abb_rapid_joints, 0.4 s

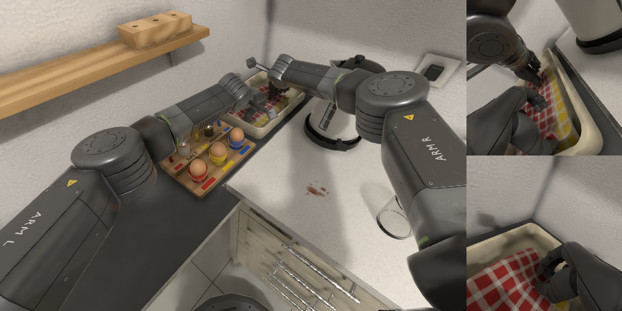R joints 94 23 -113 43 63 -45 80, 761 -307 25, 25 5 -97, 80 -58 18, 11, tips 15 34 124, 24 60 125, 6 60 126, -10 40 66, -22 39 60. L joints 83 -15 -86 37 60 -40 13, 645 -200 28, 26 -2 -96, -68 71 -20, 58, tips 15 -10 124, 24 -83 125, 6 -83 125, -10 -40 66, -21 -39 59. Torso joints 288. Base. Head -11 46. Camera 94 -18 475, 65 -14 -75, -20 -98 1
T_ROB_R: MoveAbsJ [93.6,23.3,-113.4,42.8,63.2,-44.5,79.7], vmax, fine, tool0;
T_ROB_R: g_MoveTo 11.2;
T_ROB_R: Set_thumb [14.6,33.5,124.4];
T_ROB_R: Set_index [23.7,59.7,125.1];
T_ROB_R: Set_middle [6.1,59.9,125.6];
T_ROB_R: Set_ring [-10.1,40.3,66.5];
T_ROB_R: Set_little [-21.7,39.2,60.0];
T_ROB_L: MoveAbsJ [83.4,-15.3,-85.6,36.9,59.5,-40.1,13.3], vmax, fine, tool0;
T_ROB_L: g_MoveTo 58.0;
T_ROB_L: Set_thumb [14.9,-10.3,124.5];
T_ROB_L: Set_index [23.7,-83.4,124.9];
T_ROB_L: Set_middle [6.2,-83.3,125.3];
T_ROB_L: Set_ring [-9.7,-40.2,65.6];
T_ROB_L: Set_little [-21.3,-38.7,59.3];
Set_torso [288.3];
Set_base [0.0,0.0,0.0];
Set_head [-11.4,45.9];

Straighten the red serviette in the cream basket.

T_ROB_R: MoveAbsJ [93.2,22.7,-113.3,41.7,62.9,-44.0,79.8], vmax, fine, tool0;
T_ROB_R: g_MoveTo 10.9;
T_ROB_R: Set_thumb [15.6,34.3,124.4];
T_ROB_R: Set_little [-21.4,39.3,60.1];
T_ROB_L: MoveAbsJ [83.2,-15.3,-85.7,36.9,59.4,-39.7,13.4], vmax, fine, tool0;
T_ROB_L: g_MoveTo 59.2;
T_ROB_L: Set_thumb [16.0,-10.0,124.7];
T_ROB_L: Set_index [23.6,-83.6,124.9];
T_ROB_L: Set_middle [6.1,-83.5,125.3];
T_ROB_L: Set_ring [-9.8,-40.7,65.2];
T_ROB_L: Set_little [-21.0,-38.7,59.4];
Set_head [-11.5,46.0];
